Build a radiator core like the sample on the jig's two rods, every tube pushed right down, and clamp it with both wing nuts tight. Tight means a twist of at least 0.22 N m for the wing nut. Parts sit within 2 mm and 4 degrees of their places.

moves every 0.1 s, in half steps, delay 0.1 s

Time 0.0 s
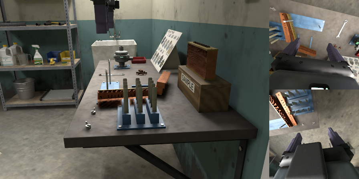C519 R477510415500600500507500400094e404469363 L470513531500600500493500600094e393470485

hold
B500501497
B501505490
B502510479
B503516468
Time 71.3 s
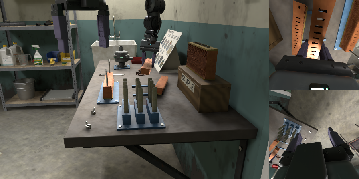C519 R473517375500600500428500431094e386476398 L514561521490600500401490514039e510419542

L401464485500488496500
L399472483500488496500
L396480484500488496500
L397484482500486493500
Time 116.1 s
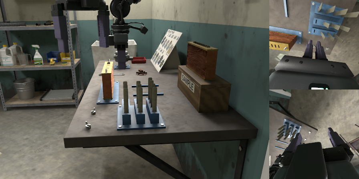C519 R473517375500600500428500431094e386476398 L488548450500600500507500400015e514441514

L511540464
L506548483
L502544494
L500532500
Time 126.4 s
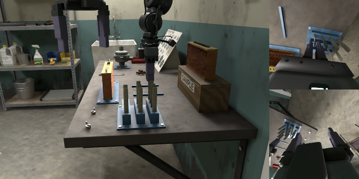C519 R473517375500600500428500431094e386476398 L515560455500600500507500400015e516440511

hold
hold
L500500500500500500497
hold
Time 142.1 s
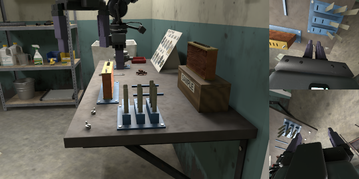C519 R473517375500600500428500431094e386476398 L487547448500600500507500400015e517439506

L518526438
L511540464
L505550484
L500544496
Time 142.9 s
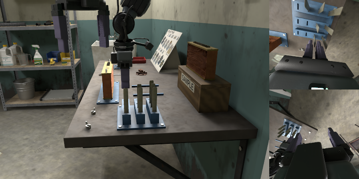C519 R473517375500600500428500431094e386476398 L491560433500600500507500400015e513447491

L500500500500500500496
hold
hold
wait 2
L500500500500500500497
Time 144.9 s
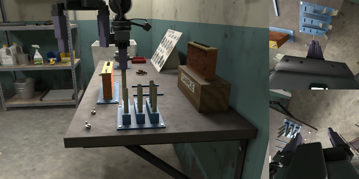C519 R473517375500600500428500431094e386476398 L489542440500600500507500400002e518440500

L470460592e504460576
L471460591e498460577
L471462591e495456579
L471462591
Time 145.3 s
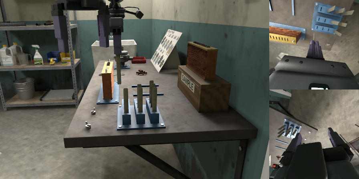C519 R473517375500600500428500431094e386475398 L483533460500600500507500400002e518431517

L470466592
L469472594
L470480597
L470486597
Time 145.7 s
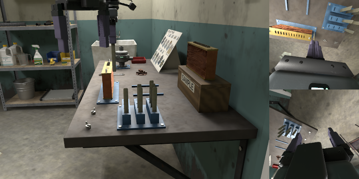C519 R473517375500600500428500431094e386475398 L476525480500600501507501400002e514419536

L467492597
L468496596
L473498587
L480500573
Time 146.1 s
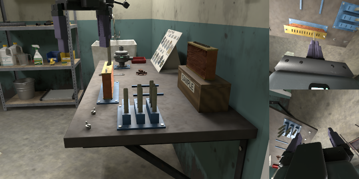C519 R473517375500600500428500431094e386475398 L469523502500600501507501400002e506404551

L487508546
L493514522
L497510508
hold
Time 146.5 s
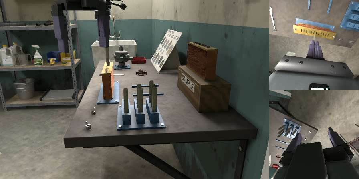C519 R473517375500600500428500431094e386475398 L466525513500600500507500400002e504398554

hold
hold
L499510497
L499518497
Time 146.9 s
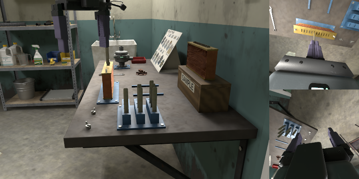C519 R473517375500600500428500431094e386475398 L466525514500600500507500400002e504398554

L498520499
L500524500
L500538500
L500552500
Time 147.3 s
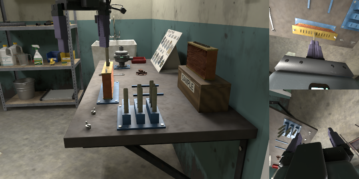C519 R473517375500600500428500431094e386475398 L465530514500600500507500400002e505403552

L500562500
L500566500
L500568500
L500566500e507556471
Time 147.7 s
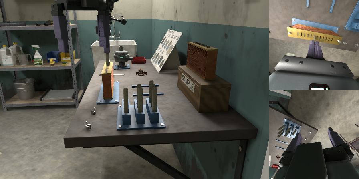C519 R473517375500600500428500431094e386475398 L465543514500600500507500400002e507415548

L501554498
L501542498
L499530502
L499520502500500500510
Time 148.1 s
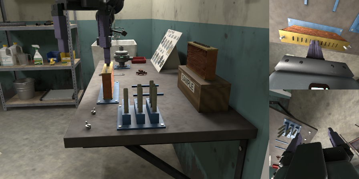C519 R473517375500600500428500431094e386476398 L466556513500600500507500400002e507426543

L500510500500500500505
hold
hold
L501500503500500500497
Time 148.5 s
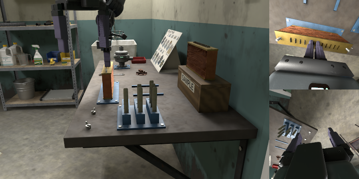C519 R473517374500600500428500431094e386476398 L465559513500600500507500400012e507428541

hold
L502500501500500500503
hold
hold
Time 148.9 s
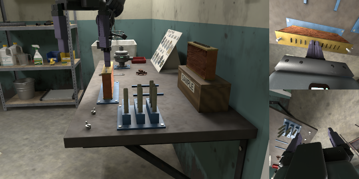C519 R473517375500600500428500431094e386476398 L465559513500600500507500400005e507428542

hold
hold
hold
L498488499500500500506
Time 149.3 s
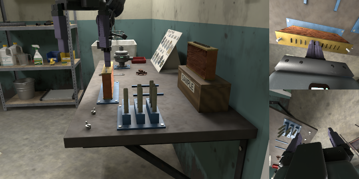C519 R473517375500600500428500431094e386476398 L466559514500600500507500400006e507428542

L502476497500500500509
L518470478
L534468453
L547470433
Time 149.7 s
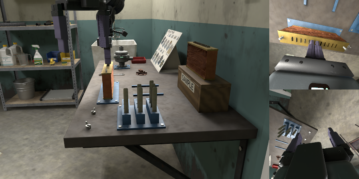C519 R473517375500600500428500431094e386476398 L467554512500600500507500400006e508424543

L555476421
L560480417
L561486415
L562492416e523516453
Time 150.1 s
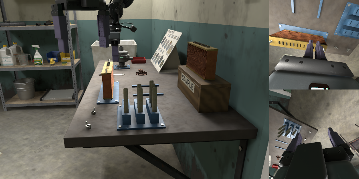C519 R473517375500600500428500431094e386476398 L479548495500600500507500400015e511422539

L561496415
L562498414
L561500415
L561500415
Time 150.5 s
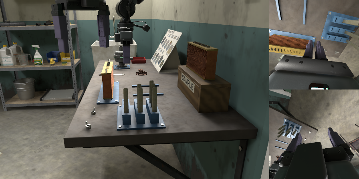C519 R473517375500600500428500431094e386476398 L493547476500600500507500400015e516427529

L561500415
L561500415
L559502419e513514430
L549514434
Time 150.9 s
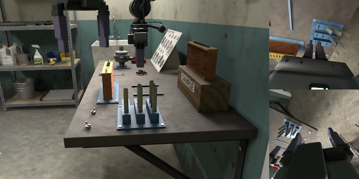C519 R473517375500600500428500431094e386476398 L507547457500600500507500400015e519432515

L537528450
L520542472
L510548488
L504542498
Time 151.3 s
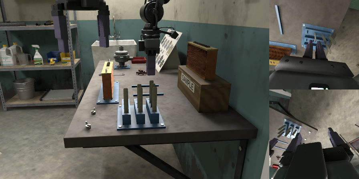C519 R473517375500600500428500431094e386476398 L515553445500600500507500400015e519436503

L500530500
L500516500
hold
hold
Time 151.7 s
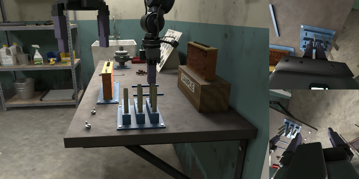C519 R473517375500600500428500431094e386476398 L516560445500600500507500400015e517440500

L500498500500500500496
L500500500
hold
hold
L500500500500500500497
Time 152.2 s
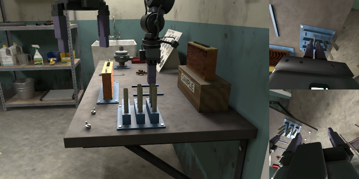C519 R473517375500600500428500431094e386476398 L516560445500600500507500400011e517440500

L500500500500500500497
hold
L500500500500500500497
hold
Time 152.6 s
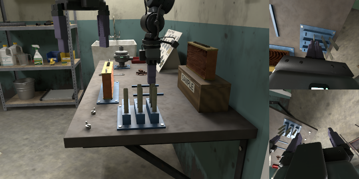C519 R473517375500600500428500431094e386476398 L516560445500600500507500400005e517440500

hold
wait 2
L500488500500500500506
L500474500
L502452501
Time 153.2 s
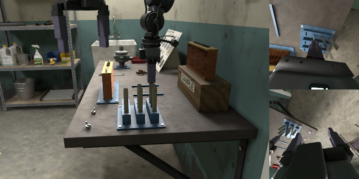C519 R473517375500600500428500431094e386476398 L516558445500600500507500400002e518439501

L498436503
L483432523
L465438544
L454448561
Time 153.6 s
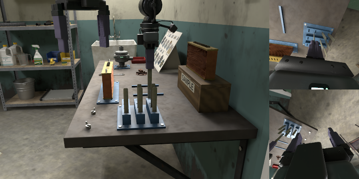C519 R473517374500600500428500431094e386476398 L513544448500600500507500400002e520433507

L446456570
L443460575
L443460575
L444460573
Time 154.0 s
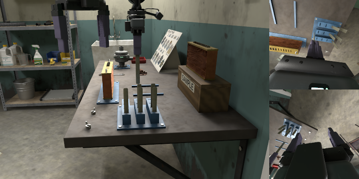C519 R473517375500600500428500431094e386476398 L501534464500600500507500400002e519425523

L442462572
L441468574
L442472577
L441478579
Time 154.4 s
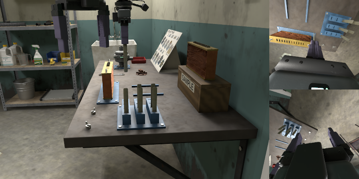C519 R473517375500600500428500431094e386476398 L488526481500600500507500400002e515416537

L441486579
L438492579
L439496577
L446500570
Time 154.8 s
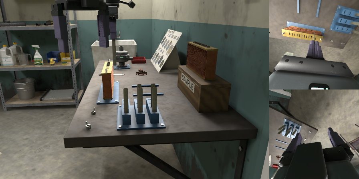C519 R473517375500600500428500431094e386476398 L474523498500600500507500400002e508406549

L455502559
L473506539
L488512519
L497510505
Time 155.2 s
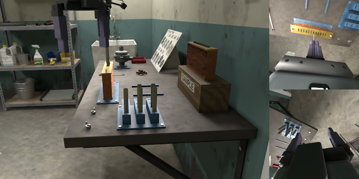C519 R473517375500600500428500431094e386476398 L466524510500600500507500400002e504400553

hold
L500500500
hold
L500502500
L500508500
L499516497
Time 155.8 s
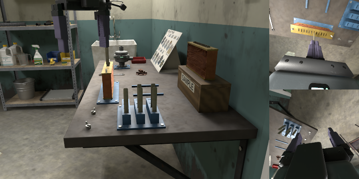C519 R473517375500600500428500431094e386476398 L466525510500600500507500400002e505401553

L499520497
L500524500
L500538500
L500552500
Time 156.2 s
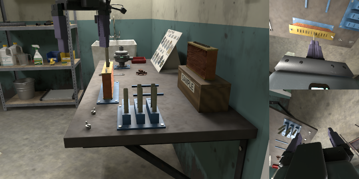C519 R473517375500600500428500431094e386476398 L466529510500600500507500400002e506405551

L500562500e510556473
L500566500e512556470
L501568498
L499566502
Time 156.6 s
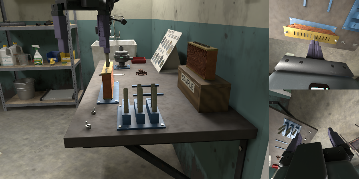C519 R473517375500600500428500431094e386476398 L466543510500600500507500400002e508416546

L500554500
L500542500
L500530500
L500520500500500500510
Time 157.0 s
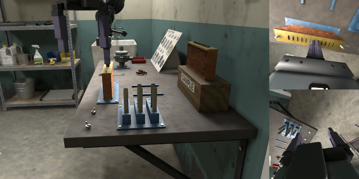C519 R473517375500600500428500431094e386476398 L466556510500600500507500400002e508427541

L500510500500500500505
hold
L500500500
hold
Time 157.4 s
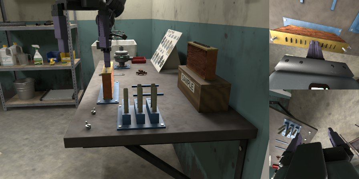C519 R473517375500600500428500431094e386476398 L466558510500600500507500400008e508429540

L501500503500500500497
L500500500500500500503
hold
hold
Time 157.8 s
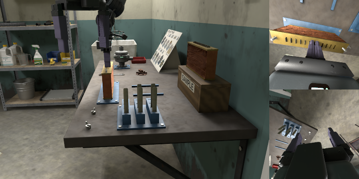C519 R473517375500600500428500431094e386476398 L466558510500600500507500400005e508429540

L500500500
hold
hold
hold
hold
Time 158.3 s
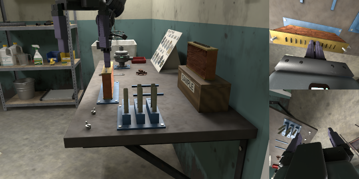C519 R473517375500600500428500431094e386476398 L466558510500600500507500400008e508429540

hold
hold
L500488500500500500506
L502476497500500500509
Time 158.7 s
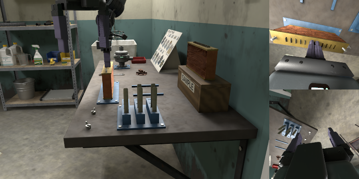C519 R473517375500600500428500431094e386476398 L466558510500600500507500400006e508429540

L513470475
L527468451
L537470426
L543476414
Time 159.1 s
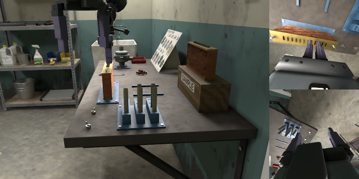C519 R473517375500600500428500431094e386476398 L470551502500600500507500400015e509425541

L546482406e523512456
L546486406e524518447
L547490407e522522443
L546496408
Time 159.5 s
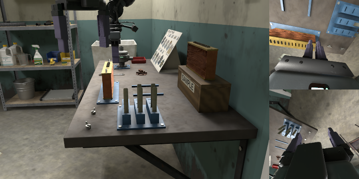C519 R473517375500600500428500431094e386476398 L480547481500600500507500400015e514427532

L548498405
L547500407
L546500406
L546500406
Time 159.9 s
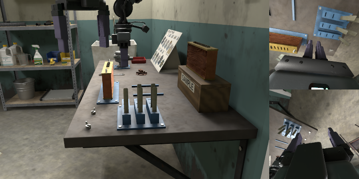C519 R473517375500600500428500431094e386476398 L491547461500600500507500400015e517432518

L547500407
L544504412e506512423
L535514425
L528528444
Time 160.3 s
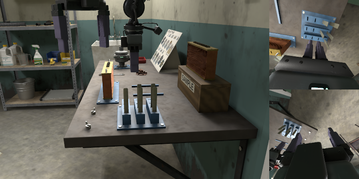C519 R473517375500600500428500431094e386476398 L501548440500600500507500400015e519436502

L515542469
L506548487
L501542498
L500530500
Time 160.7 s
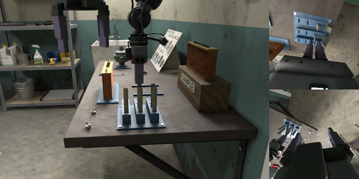C519 R473517375500600500428500431094e386476398 L504557434499600500507500400015e517441492

L500514500
L500504500
hold
L500500500500500500496
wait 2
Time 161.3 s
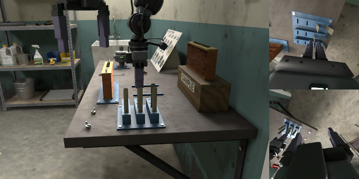C519 R473517375500600500428500431094e386476398 L504560434500600500507500400015e516443491

hold
L500500500500500500497
hold
L500500500500500500497
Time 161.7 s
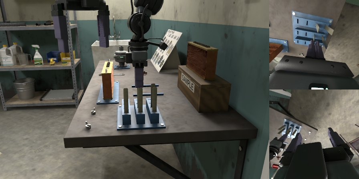C519 R473517375500600500428500431094e386476398 L504560434500600500507500400005e516443491

hold
hold
hold
L500488500
L500474500500500500506
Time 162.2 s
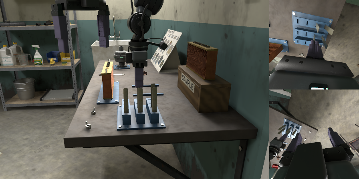C519 R473517375500600500428500431094e386476398 L504560434500600500507500400002e516443491

L503454499
L500436504
L487432525
L474438548
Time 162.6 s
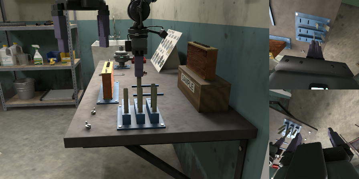C519 R473517375500600500428500431094e386476398 L503548435500600500507500400002e518439495

L464448567
L460456579
L456460584e501464569
L456460584
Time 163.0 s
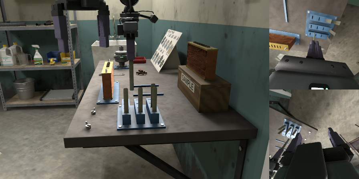C519 R473517375500600500428500431094e386476398 L495537450500600500507500400002e520432509

L458460582
L455464583
L455466583
L456470584
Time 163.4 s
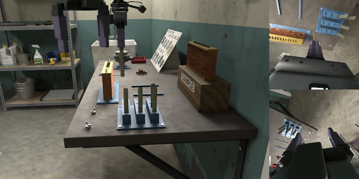C519 R473517375500600500428500431094e386476398 L485528469500600500507500400002e519424525

L455478585
L453486589
L453492589
L454498587
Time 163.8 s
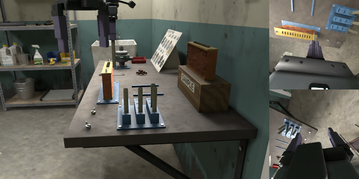C519 R473517375500600500428500431094e386476398 L475523488500600500507500400002e513414541

L458500578
L465500566
L480506542
L492512521
